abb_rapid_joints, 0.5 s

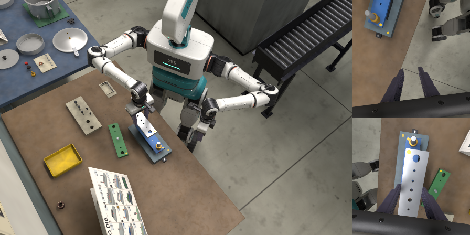R joints 106 17 -90 89 -75 95 13, 446 -37 173, -1 -1 -100, 87 -50 0, 56. L joints 121 60 -105 113 -71 96 -40, 401 281 182, 0 0 -100, -100 1 0, 40. Torso joints 355. Base. Camera 1100 339 1453, -50 -14 -86, -39 92 7
T_ROB_R: MoveAbsJ [106.0,17.2,-90.2,89.5,-74.5,95.2,13.0], vmax, fine, tool0;
T_ROB_R: g_MoveTo 55.9;
T_ROB_L: MoveAbsJ [121.5,60.2,-105.0,112.6,-71.4,95.7,-39.5], vmax, fine, tool0;
T_ROB_L: g_MoveTo 40.2;
Set_torso [355.1];
Set_base [0.0,0.0,0.0];

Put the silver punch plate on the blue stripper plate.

T_ROB_R: MoveAbsJ [103.5,6.8,-91.4,78.8,-76.9,92.9,12.2], vmax, fine, tool0;
T_ROB_R: g_MoveTo 43.9;
T_ROB_L: MoveAbsJ [121.5,60.4,-105.0,112.8,-71.4,95.7,-39.5], vmax, fine, tool0;
